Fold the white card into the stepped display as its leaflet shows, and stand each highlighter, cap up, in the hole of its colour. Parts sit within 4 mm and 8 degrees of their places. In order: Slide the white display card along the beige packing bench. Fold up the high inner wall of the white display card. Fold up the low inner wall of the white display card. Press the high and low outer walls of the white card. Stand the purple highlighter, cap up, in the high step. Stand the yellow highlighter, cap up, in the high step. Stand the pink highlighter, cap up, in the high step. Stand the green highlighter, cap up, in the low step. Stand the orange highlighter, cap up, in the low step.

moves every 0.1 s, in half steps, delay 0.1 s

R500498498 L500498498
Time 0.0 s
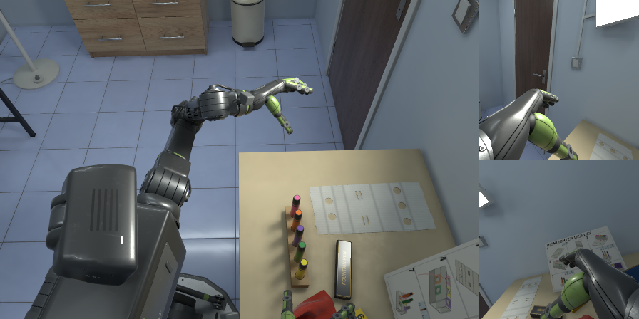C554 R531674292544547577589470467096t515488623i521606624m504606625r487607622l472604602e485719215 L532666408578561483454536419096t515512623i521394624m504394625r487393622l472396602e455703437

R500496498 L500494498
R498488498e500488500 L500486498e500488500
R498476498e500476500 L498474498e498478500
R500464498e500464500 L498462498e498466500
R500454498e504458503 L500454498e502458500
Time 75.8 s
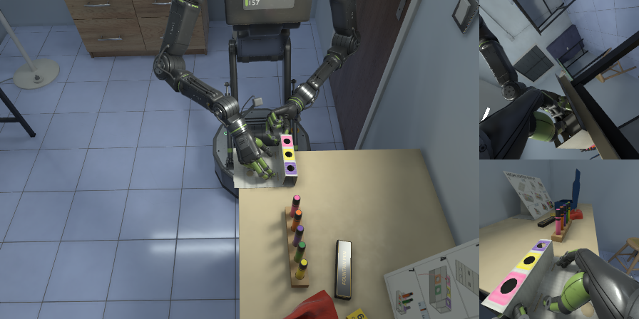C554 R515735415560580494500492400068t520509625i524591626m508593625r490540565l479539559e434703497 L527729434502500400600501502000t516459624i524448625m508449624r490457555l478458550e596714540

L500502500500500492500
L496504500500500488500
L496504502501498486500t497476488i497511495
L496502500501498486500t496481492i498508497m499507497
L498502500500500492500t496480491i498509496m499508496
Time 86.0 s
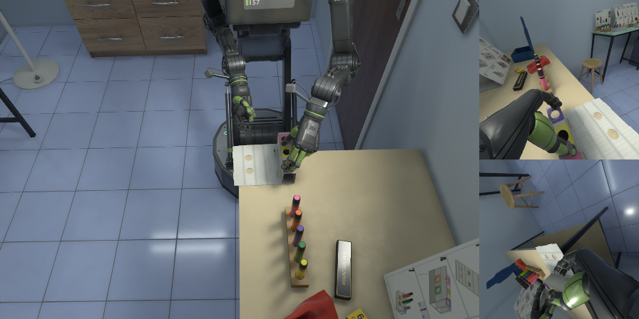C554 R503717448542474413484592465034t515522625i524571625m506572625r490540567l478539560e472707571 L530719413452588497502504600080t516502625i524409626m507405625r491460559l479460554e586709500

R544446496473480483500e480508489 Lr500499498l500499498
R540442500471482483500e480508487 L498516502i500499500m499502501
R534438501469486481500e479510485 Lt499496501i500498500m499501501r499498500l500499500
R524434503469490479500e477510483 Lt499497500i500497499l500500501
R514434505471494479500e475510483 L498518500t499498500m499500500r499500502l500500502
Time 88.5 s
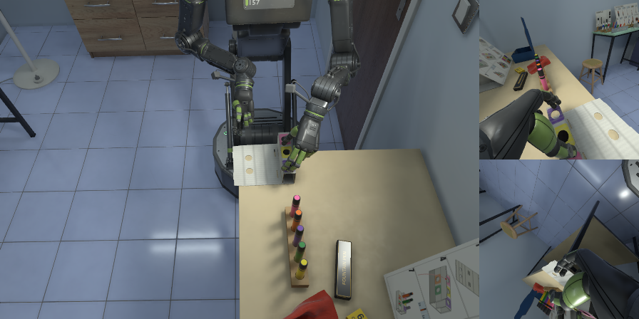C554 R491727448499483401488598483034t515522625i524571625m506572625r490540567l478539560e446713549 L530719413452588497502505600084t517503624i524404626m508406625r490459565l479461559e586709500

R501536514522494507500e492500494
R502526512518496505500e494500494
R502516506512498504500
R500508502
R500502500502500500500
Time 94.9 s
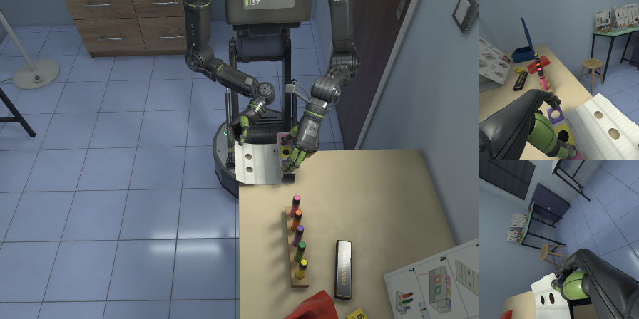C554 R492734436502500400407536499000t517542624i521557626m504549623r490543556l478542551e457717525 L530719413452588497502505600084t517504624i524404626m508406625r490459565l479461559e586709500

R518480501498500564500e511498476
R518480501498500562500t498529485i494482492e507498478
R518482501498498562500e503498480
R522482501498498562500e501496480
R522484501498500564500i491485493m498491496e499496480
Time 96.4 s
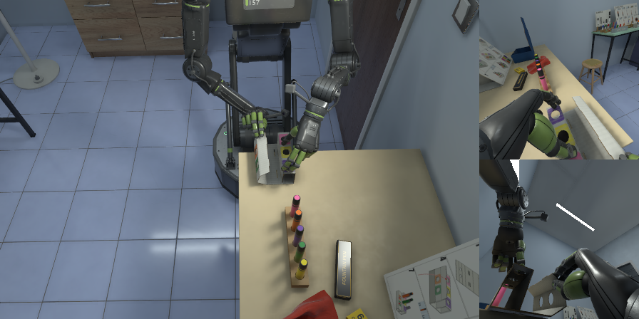C554 R509725436501492400484402508000t516542624i522555626m505551624r490543556l478542551e456714509 L530719412452588497502505600084t517504624i524404626m508406625r490459565l479461559e586709500

R516510501484498559500e469488477
R514512501484496559500e461484474
R512512500486494561500e453482478
R510512500486492561500e447478480
R508512500488492560500e443474480
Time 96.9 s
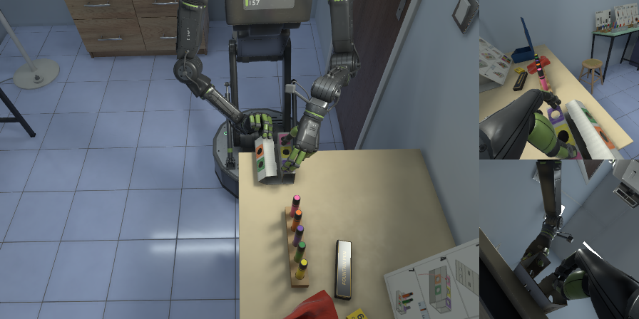C554 R514728436511481402540411522000t516543624i522555626m505551624r490543556l478542551e447710503 L530719412452588497502505600084t517504624i524404626m508406625r490459565l479461559e586709500

R506510502488490560500
R504510502490488562500
R504510502492488560500
R504506502494490552500
R504504504496492546500t497527486m500493497
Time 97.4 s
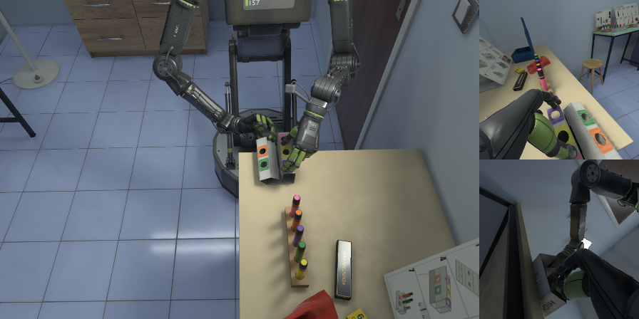C554 R516731436530482406579449535000t516543624i522556626m505551624r490543556l478542551e431702499 L530719412452588497502505600084t517504624i524404626m508407625r490459565l479461559e586709500

R502502504497494534500
R502500504499496522500e480480491
hold
hold
hold
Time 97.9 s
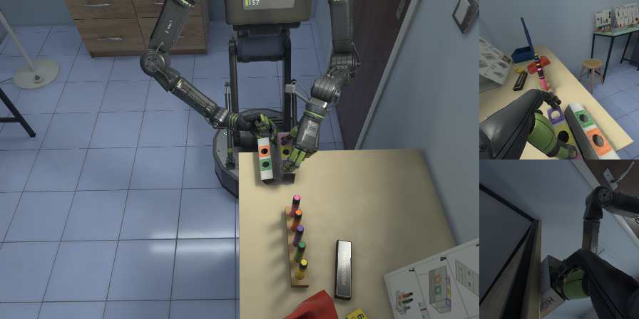C554 R517732435537489408588473539000t516543624i522556626m506552624r490543556l478542551e424696497 L530719412452588497502505600084t517504624i524404626m508407625r490459565l479461559e586709500

R502498504502498502500
R500500504502498506500 L500516504
R500500504500500508500t496526486i497479490
R500500504500500510500
R502500504502498512500
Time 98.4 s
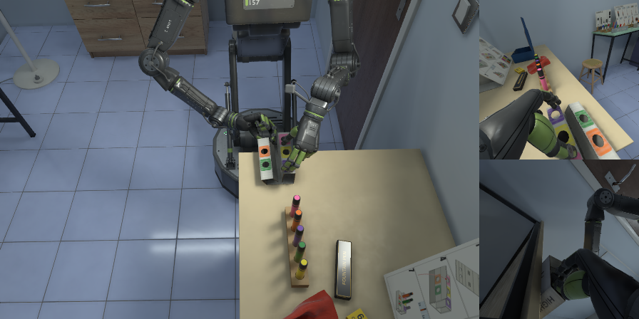C554 R517733435538490408589478539000t516543624i523556626m506552624r490543556l478542551e423696497 L530719412452588497502505600084t517504624i524404626m508407625r490459565l479461559e586709500

R504500504501498514500i495483492m500491495
hold
Ri493485493m499490495
Ri492488494
hold
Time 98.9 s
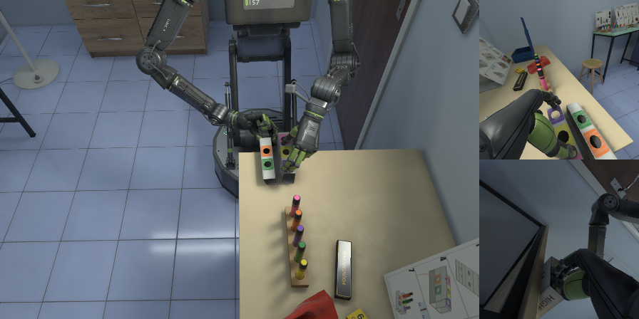C554 R517733436539493408591486539000t515542624i528552625m507554625r490543556l478542551e421695497 L530719412452588497502505600084t517504624i524404626m508407625r490459565l479461559e586709500

Rt499526487i495483492m499489494
hold
R504498504502500488500
R506498504503500478500
R506498504503500474500t500527487i494485493m499488494
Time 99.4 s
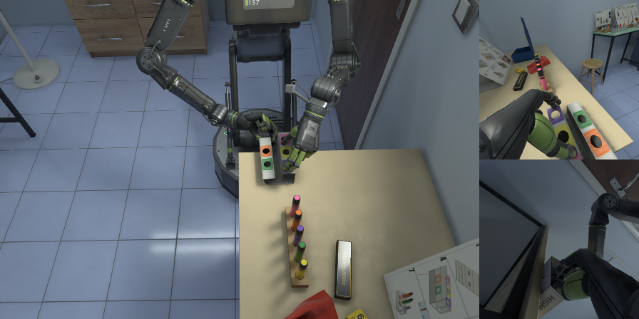C554 R517733435538493408590483539000t513542623i526553625m506554625r490543556l478542551e421695497 L530719412452588497502505600084t517504624i524404626m508407625r490459565l479461559e586709500

R506498504503500474500
hold
R504500504500500492500t502526487i499481491
R502500504500500496500
hold
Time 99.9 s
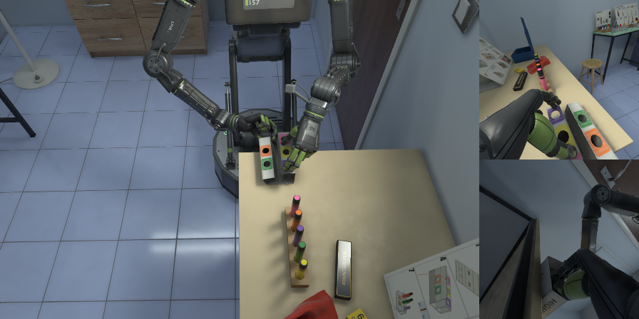C554 R518733436537487408587469539000t512543623i520554626m505554625r490543556l478542551e426698497 L530719412452588497502505600084t517504624i524404626m508407625r490459565l479461559e586709500

hold
R502500504502500502500
R500500504502500508500
R500500504501500514500
R502502504501498516500
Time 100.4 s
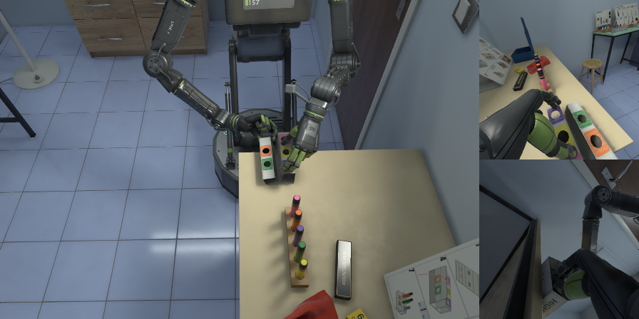C554 R518733436537489408588473539000t512543623i521554626m505554625r490543556l478542551e424697497 L530719412452588497502505600084t517504624i524404626m508407625r490459565l479461559e586709500

R504502504499498518500t503526487m501488493
R506502504499500520500e486490495
R506502504502500512500
R504502504
hold
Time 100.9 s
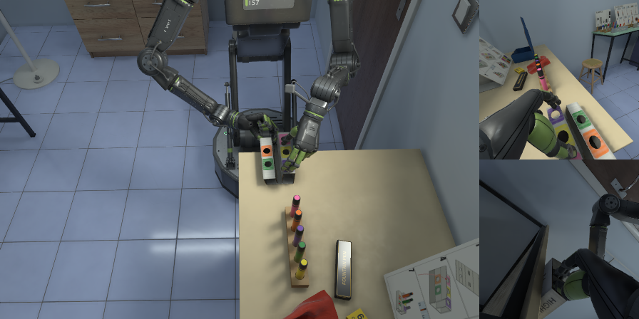C554 R518734436539493408591486539000t513542624i521554625m508553625r490543556l478542551e422695496 L530719413452588497502505600084t516504624i524404626m508406625r490459565l479461559e586709500

hold
R504504502502500494500
R506504502503500486500
R506504502503500484500
R508502502503500484500t504527487i498483492m496488493
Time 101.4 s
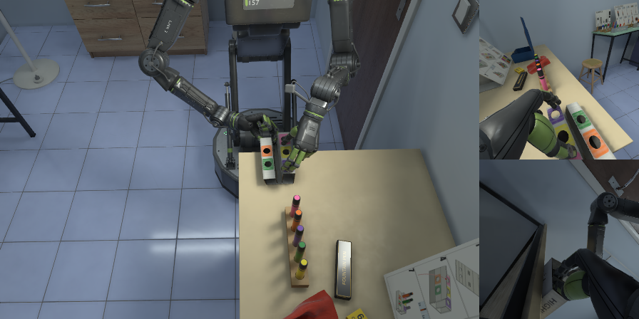C554 R518734436538491408590481539000t513542624i521553625m509553625r490543556l478542551e423696496 L530719413452588497502505600084t516504624i524404626m508406625r490459565l479461559e586709500

R506502502
R506502502
R506504502t505528487i494488494m501488493
R504504502502500498500
R504504502t507528486
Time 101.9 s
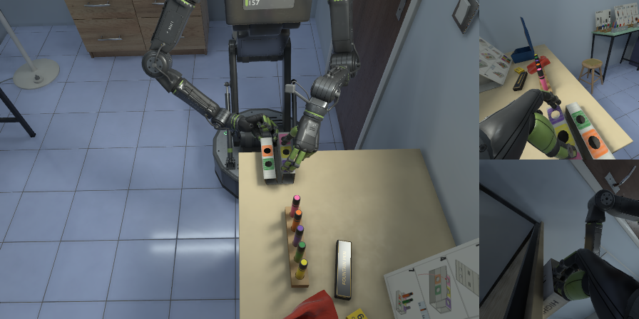C554 R519734436538489408589476540000t511541624i525552625m503553625r490543556l478542551e425697496 L530719413452588497502505600084t516504624i524404626m508406625r490459565l479461559e586709500

Rt508528487i496486493
hold
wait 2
R506504502
R506506502t509528486i493486493
R506508502
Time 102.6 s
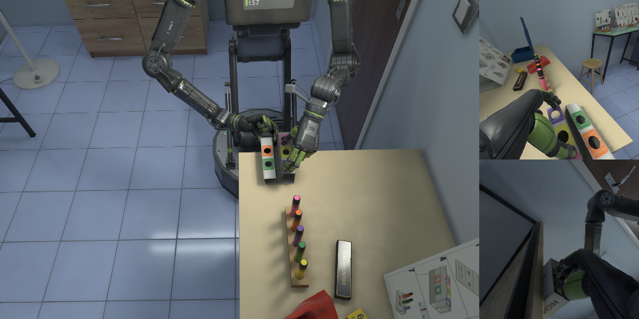C554 R519734436538489408588476540000t511541624i527551625m503553625r490543556l478542551e426698496 L530719413452588497502505600084t516504624i524404626m508406625r490459565l479461559e586709500

hold
Rt510528486i495484492m502487492
hold
hold
R502506502t506523490i492487494m498491495
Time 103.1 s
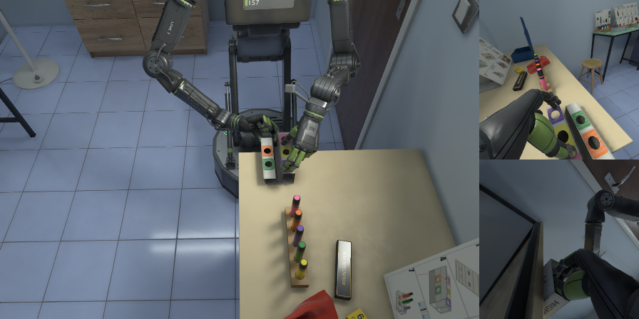C554 R519734436538488408588475540000t513541624i528551625m507552625r490543556l478542551e426698496 L530719413452588497502504600084t516504624i524404626m508406625r490459565l479461559e586709500

R500506502t501508497i497496498m498497498
R498502502t499499500i500501500m499501500
R494496504t500497500i501503500m500503500
R494494512t500495500i501505500m500505500
R493494522t500498500i499502499m499501499r500499502l500499501
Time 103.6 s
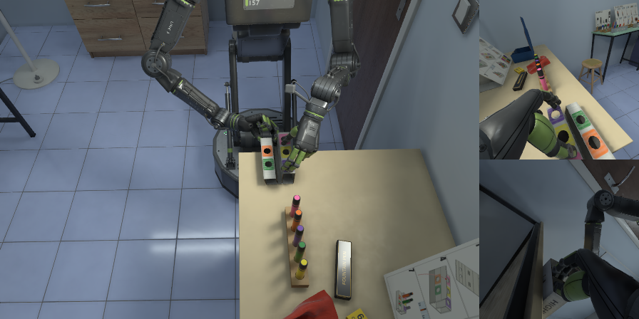C554 R518734436538489408589476540001t513539624i528554625m507556626r490543556l478542551e425697496 L530719412452588497502505600084t517504624i524404626m508407625r490459565l479461559e586709500

R495494532t501494501i500507500m499505500r500499504l500499503
R497494536504500500500t501494500i499506500m499505500r500499503
R495488534512496504500t501492500i498508500m500508500r500499506l501498504
R489478528520492511500t501495500i497504500m500505500l501499505 L500516502
R483466519527486519500t501493500i498506500m500507500l500500503 Le504500502
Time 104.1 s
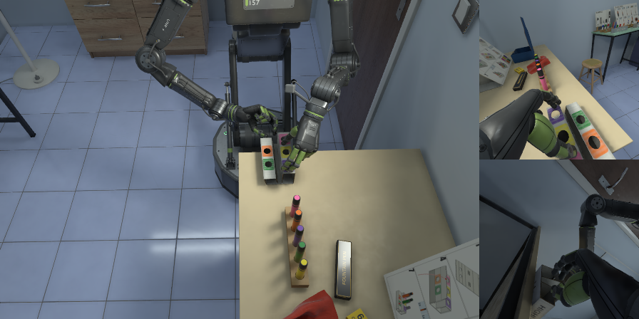C554 R516731446541499409588476540020t514530624i526564625m506564625r490541562l479539556e416694502 L530719413452588497502505600084t517504624i524404626m508406625r490459565l479461559e586709500

R477458513533482527500i498506500r500500502l500500503 L500516498e512496498
R476454511533482533500t500493500i499507500m500507500r500500502 L500516492e512492492
R478454509531484535500t500495500l501499502 L503516486e510492488
R480458503529488533500t500493500i499506501m500506500r500500502 L503516480e511490482
R482464497527490529500i500505500m500505500 L503516474e509488480
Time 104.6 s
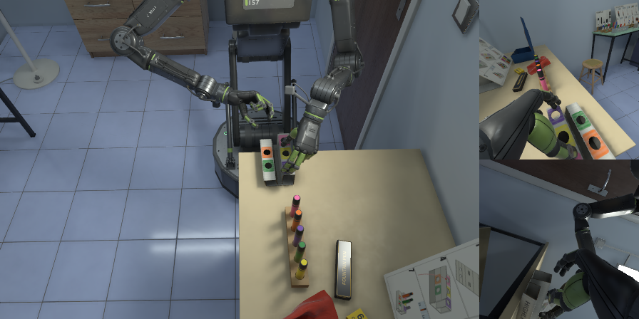C554 R511722449548534419588488547035t515522624i524572625m506572625r490541565l479539559e404678500 L529719410452588497502505600084t517505624i524404626m508407625r490459565l479461559e589707498

R487472485527496525500t500493500i500507500m500507500 L505516472
R491482472525502521500i500505500 L505516472
R495492462525508517500t500493500i500507500m500506500 L503516474e499488482
R496494452525516517500m500504500 L503516478e505488482
R498496450525526515500t501493500i500507500m500507500 L505512484
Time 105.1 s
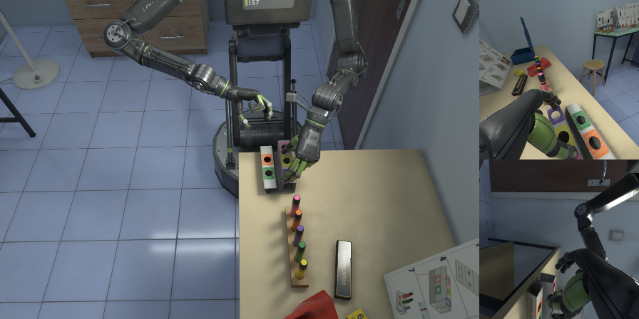C554 R507717443537562431590494543053t514513624i524581625m506581625r490541566l479539559e402671495 L529719403452588496502505600084t517505624i524404626m508408625r490459565l479461559e590703492

R500496452524536511500i500504500m500504500 L504506492t497499501i500498500m498494501l500500501
R500496452524548503500t500493500i500506500m500507500 L502494498t498500501r500501501
R500496452524560495500m500504500 L504482500t498501500i500498500m498494500
R500494454527568487500t500493500i500507500m500507500 L508476504500498500500m499496500
R498494458527576477500t500496500i500504500m500504500 L516476511500496502500m500499500
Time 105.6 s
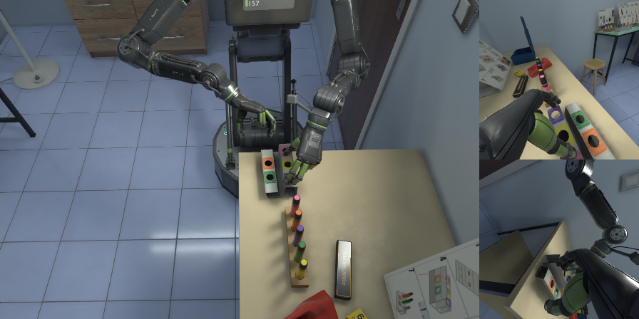C554 R506718429507579440600491500070t515504624i524589625m506589625r490541566l479539559e411681491 L530717401453588497501504600089t515505625i524401625m506401626r490460566l479461560e590702489

R498494458529578469500t500494500i500506500m500506500 L525490515500494504500
R498496456531578465500 L533502517498492506500t500499500m500499500
R496496454533578465500 L539510520498490506500t500494501i500502501m500502500r500500499l500500499
R496498452535576465500 L537510519498490506500t500498500i500503500m500503500r500499500l500501500
R496504454537574465500 L531508515500492506500t500494501m500502500r500500499
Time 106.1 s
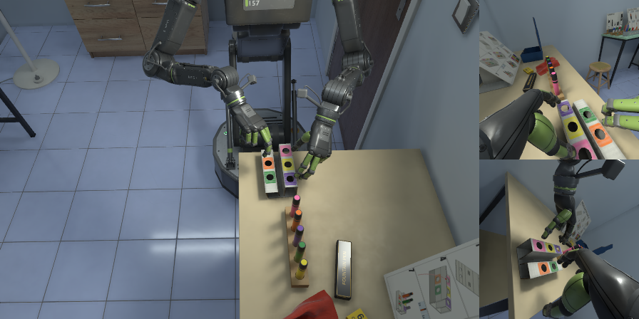C554 R504717417498594466567476430084t515497624i524596625m506596625r490541566l479539559e427697493 L538717405450586492494505600086t515502625i524402626m506401626r490460566l479461559e595704495

R498510458539574468500 L522506511500496504500t500487501i499506500m500505500r500499498l500500498
R497514462537572473500 L512502506500498502500t500501500i500499500m500501500r500500501l500499500
R499516464533566479500 Lr500500501
R501512474525548487500 Ll501500501
R501508486514530493500e529492481
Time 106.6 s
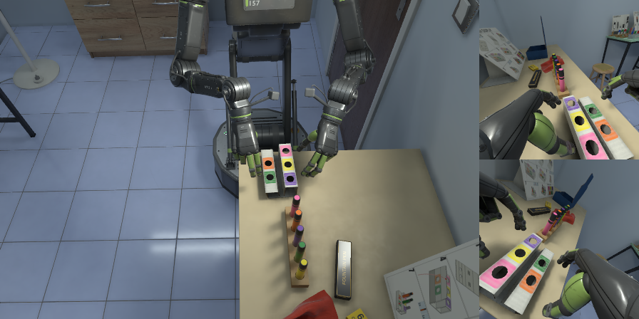C554 R503722407512599497504497400084t515497624i524596625m506596625r490541566l479539559e449703488 L542718407448585491490505599082t515501625i524404626m506404626r490460566l478460559e598706500

R500502494506516498500e507492486
hold
hold
hold
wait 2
L500498504
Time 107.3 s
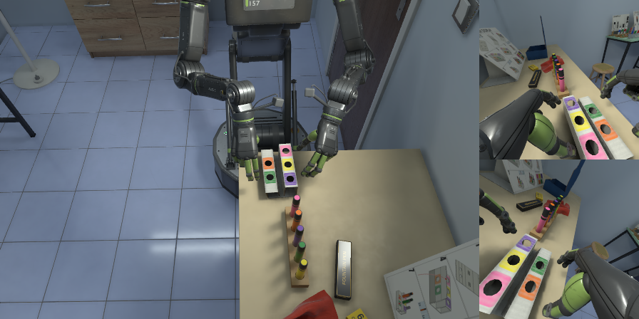C554 R503723406513599500494501400084t515497624i524596625m506596625r490541566l479539559e452701485 L542718407448585491490505599083t515502625i524403626m506404626r490460566l479461559e598706499

R500496502
hold
hold
hold
R500502502 L498506502
R502506500498498498500 L496516502498498500500
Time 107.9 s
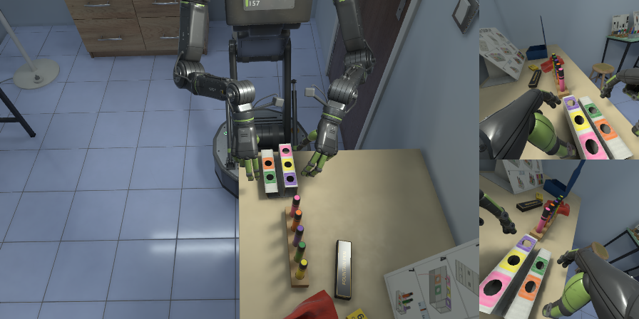C554 R504722406513599500494501400084t515497624i524596625m506596625r490541566l479539559e452701485 L542718407448585491490505599083t515502625i524403626m506404626r490460566l479461559e598706500

R506512498 L494526502
R506514498498498500500e492496498 L492534502
R506516498498498500500e486492495 L492536500498498500500
R504518498498498500500e488494498 L494538500
R504518500 L496532502
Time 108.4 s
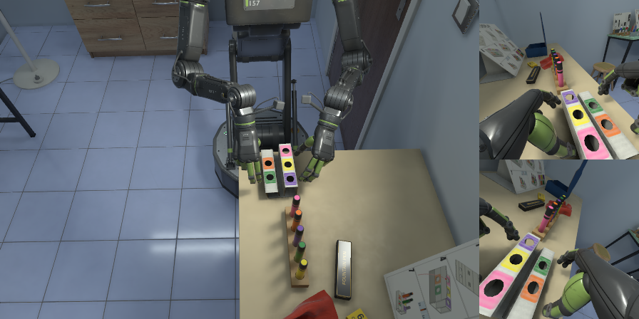C554 R505726405514599499496500400084t515497624i524596625m506596625r490541566l479539559e451701485 L541726407448585489489506599084t515502625i524403626m506404626r490460566l479461559e596708502

R504516500498498500500 L496526502
R504514500 L496518502
R504510502 L496510502
R506504502 L496502502
R510500502 L494500502
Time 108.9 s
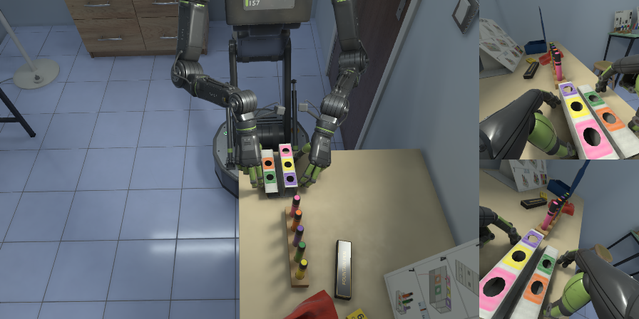C554 R506731405514599498497499400084t515497624i524596625m506596625r490541566l479539559e451701486 L540733407448585489488506599084t515502625i524403626m506404626r490460566l479461559e594709504

R510498502 L494498502
R510498502 L492498502i500499500
R512496502 L490498502t500495501i500501501m500502500r500500499l500500499
R514496503t501500500 L490498502t501491501i501504501m500505500r500500497l500500497
R516498503t502500500 L488498502t502490501
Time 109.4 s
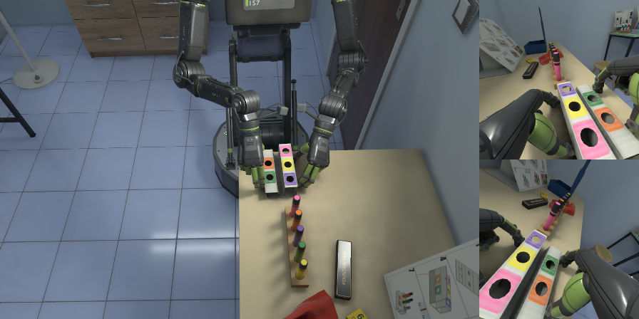C554 R508731405514599498496499400084t513498624i522597625m506596625r490541566l479539559e452701485 L539733407448585488488506599083t514502625i522403626m506404626r490460566l479461559e593709504

R516500503t503500501 L486500501t502491501i502505501m500504500r500500497
R518498505t505500501 L484500501t503495500i502505500m500501499r500500497l501499498
R518498505i504499501 L484500503500502502500t504499500m500499500l501499498
Rt507500500 Lt504501500i503504500m500497500r500500497l500499498
Rt508500500 Lt505503500i503503500m500497500r500499498l500499498
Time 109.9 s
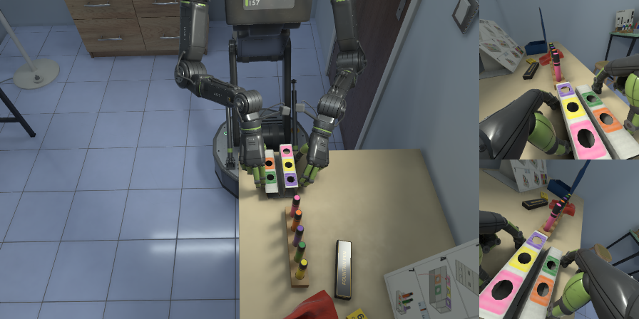C554 R509731404513599498496499400084t511497624i520597625m506596625r490541566l479539559e454701485 L538733406449585487487507599074t510495625i520403625m506409625r490460561l479460555e592709504

Rt507500500i505499500m500499500 Lt505504500m500497500l500500499
Rt505505501i504497500m500497500r500500499l500500499 Li504502501r500499501l500501501
Rt504506501r500500497l500500498 Lt505505500r500500502l500501503
R518500507t504505501m500499500l501500497 L482500505m500499500r500500503
R520500507t504503501i504498501r500500497 L480500503r500500503l500500502
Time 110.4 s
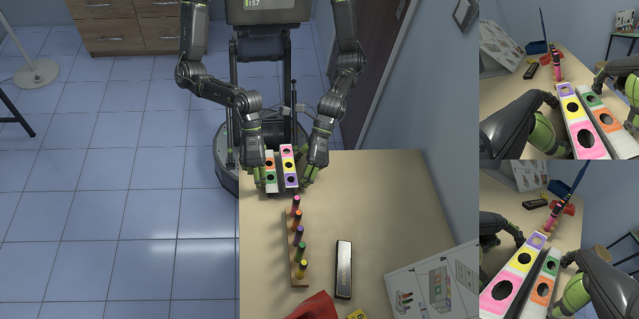C554 R509731404513599498496499400081t511499624i520596625m506594625r490541565l479539559e454701485 L538733406449585487487507599077t510497625i520403625m506405625r490459561l479460555e592709504

R524500505t505501501i504498501m500501500l500501499 L476500505i504501500l500500502
R524498505i504498501m500501500 L474500505r500500502
R526498505t506500501r500500501 Lt506504500
R526500507m500501500l500500501
R526500507
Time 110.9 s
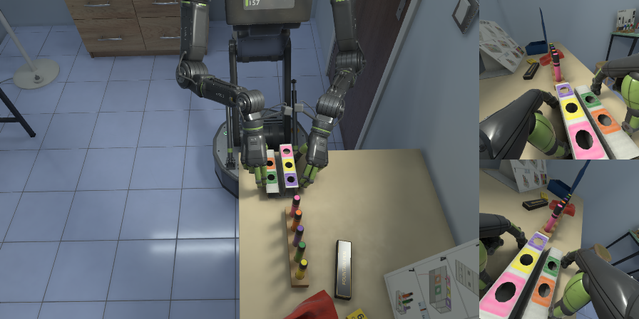C554 R510730404513599498495499400082t507498624i518597625m506594625r490541563l479540556e455701484 L538733406449585487486507599078t508497624i518403625m506405625r490459564l478460558e592709504

Rr500500501 Ll501500501
Rt508503501m501500500
Ri506497501r500500499l500500499
Rt508504501m501499500 L476502505r500500501
Rt508502501m501500500r500500498
R524502507t508501501i506498501 L474502505
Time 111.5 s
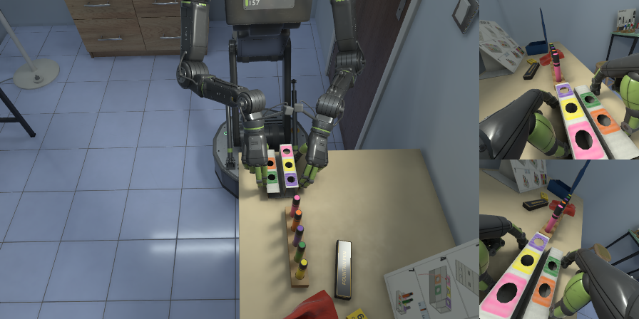C554 R511730405513599498495499400081t507499624i518597625m506594625r490541563l478540556e455701484 L538733406449585487486507599079t508498624i518403625m506405625r491459565l479460559e591709504

R526502507
R528502507t508500501m501501500r500500501 L472502505
R528500507l501500501
Rr500500502 L472502505
R526500507t509499501
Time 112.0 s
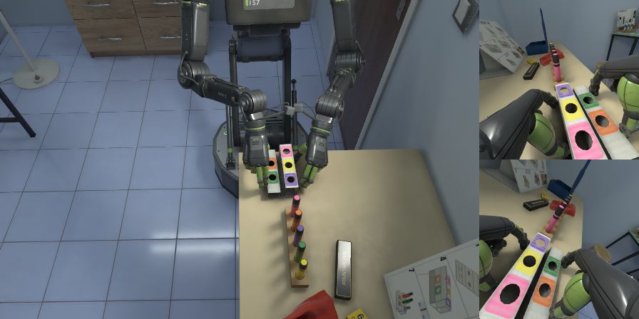C554 R512730405513599498494499400082t506499624i517598625m506595625r491541563l479539557e456701484 L538733406449585487486507599079t507498624i518403625m506405625r491459565l479460559e591709504

Rt509500501l500500501
hold
Rt509501501
Ri505497501m501500500 Li505500501m501499500
R520500507i505498501 L476502507t508505501
R516500507t509498501i505499500m501502500r500500501l500500501 L478502507m501498500
R508502504t509497500i505500500m501503500r500500502 L486504505t509507500i505499500r500501501l500501501
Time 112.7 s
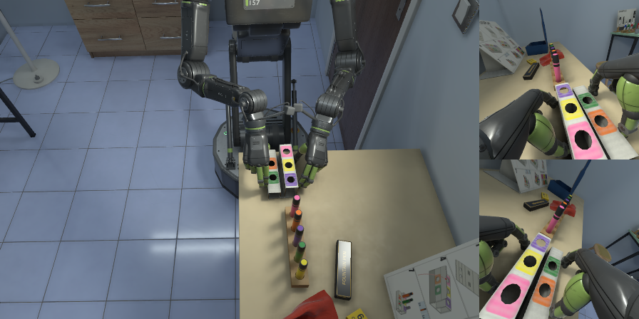C554 R512730405513599498495499400082t506499624i517598625m506595625r491541564l479539558e456701484 L538732406449585487486507599079t506497625i517403625m506404625r491459565l479460559e591709504

R500502504t509496500i505501500l500500501 L492504506t509508500m501498500
R490500506t510496500i506501501l500500501 L500502506t510509499i506498500
R482500503t509495501i506501501 L508502504t510509499i506498500
R480498501t508495500m500501500 L514500503t509507499i505499500m500499500
R480498501i504500500 L516498503t506504499i504500500
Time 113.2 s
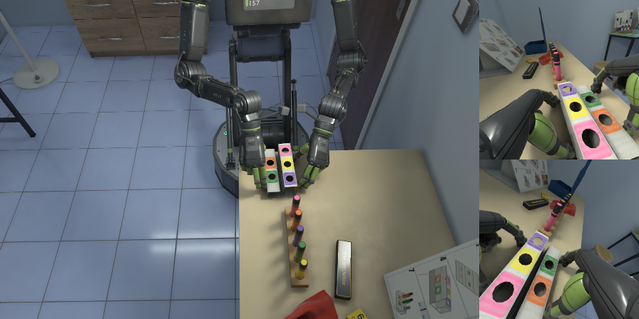C554 R508731405514599498497499400089t516494625i524599626m507598625r491541566l478539559e453702485 L539733406448584488488507599089t516506624i524401625m507402625r491460566l479461560e593709504

R480498501t501500500i500499500 L516498503t501501500i500501500
R484496501t497501500i499500500 L512496502t497498500
R486490501t496502500 L510488502t496497501i498500500
R486480501 L508478502
R480466501 L508460504t498498500
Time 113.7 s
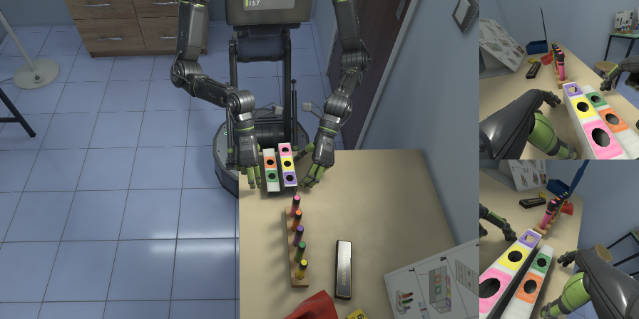C554 R504730405514599498497499400089t516495624i524599626m506598625r491541566l478539559e450702486 L543732407448585488488507599089t516506624i524402625m506402625r491460566l479461560e596708505

R474452501e476484487 L508446504
R468438503500498502500 L510430506
R460428502500496506500 L510418506
R452422504500492512500 L510406506502502498500
R446418504497488518500 L508400506504504496500
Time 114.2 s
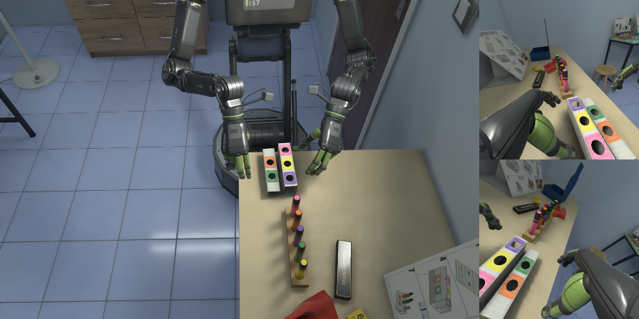C554 R494712405509600498500498400088t515495624i524599626m506598625r491541566l478539559e442695481 L545712408448585489489506599088t515504624i524402625m506402625r491460566l479461560e600705499

R438420504497484524500 L508394506504506494500e516458443
R430426503497482530500 L510388506504506494500e516450437
R420442505495482532500 L510388510506506494500
R412458507495480530500 L511392514506508494500
R402472506497480530500 L517402521504508494500
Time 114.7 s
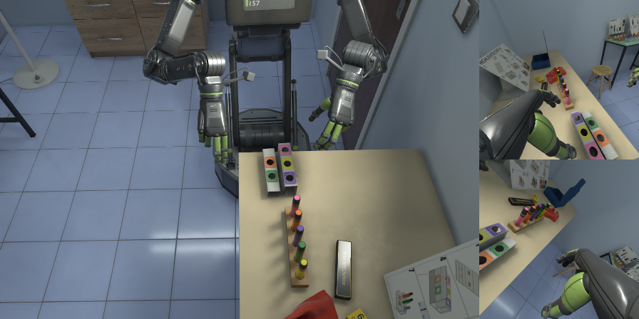C554 R475696405486599494516496401088t515495624i524599626m506598625r491541566l478539559e432686477 L548685410452588495494502600088t515505624i524402625m506402625r491460566l479461560e603695487

R398486506497482530500 L521420527504506494500
R408492506495484528500 L523444529504504496500
R424496507497486524500 L521466527502504496500
R446496504497490516500 L515482519
R466496503498494510500 L510492510
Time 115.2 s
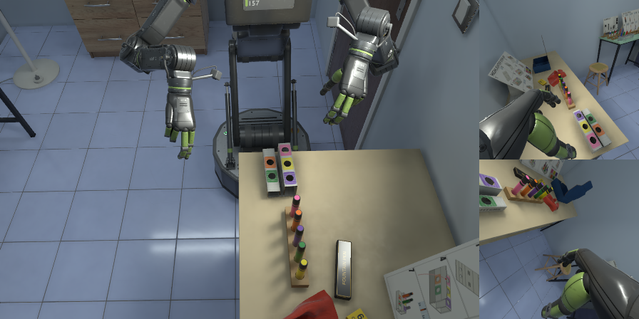C554 R450692406463592487531499405088t515495624i524599626m506598625r491541566l478539559e415679485 L553669417456590500500500600088t515505624i524402625m506402625r491460566l479461560e606685479

R484498501
hold
R502498502500500500500
hold
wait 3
R502498502 L502498504
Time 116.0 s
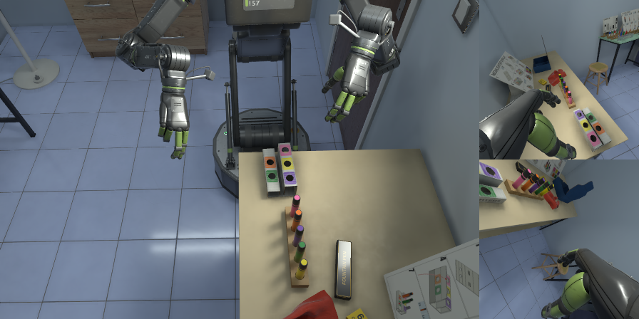C554 R447692406461591486533500406088t515495624i524599626m506598625r491541566l478539559e412678487 L554669418456590500500500600088t515505624i524402625m506402625r491460566l479461560e607684479

hold
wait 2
Ri499500500m500499500
Rt499498500i497502500m499486498
Rt500496500i495505499m498459483
Rt500494499i493506498m499452464
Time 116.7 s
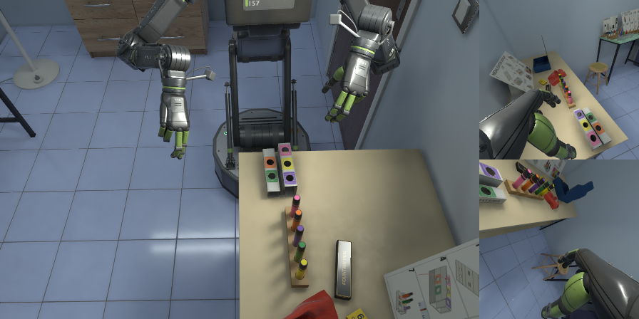C554 R447692406461591486533500406086t515494624i522600626m506589624r491541566l478539559e412678487 L554669418456590500500500600088t515505624i524402625m506402625r491460566l479461560e607684479

Rt500495499i494504498m501463454
hold
hold
Rm500499495
Rm500500498
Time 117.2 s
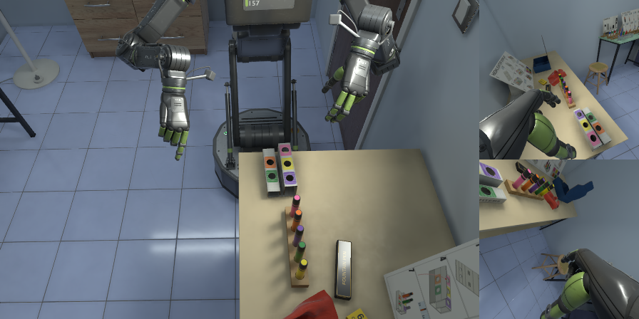C554 R447692406461591486533500406071t515488623i515605624m506543576r491541566l478539559e412678487 L554669418456590500500500600088t515505624i524402625m506402625r491460566l479461560e607684479

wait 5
B500499501
B500496506
B500489515
B499482524
B499476533
